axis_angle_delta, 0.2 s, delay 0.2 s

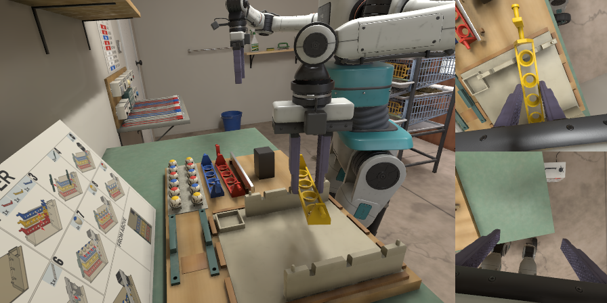R 430 -95 247, 0 0 -100, 0 -100 0, 128. L 250 519 119, 0 -1 -100, -100 -7 0, 35. Base. Camera 323 987 396, 15 -91 -39, -99 -13 -7

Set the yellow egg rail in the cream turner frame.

right position: 0.0 0.0 0.0
left position: -0.4 3.9 -4.2; rotation: 0.03 -0.01 1.00 16.4; gripper: 0.0
base: 0.0 0.0 0.0
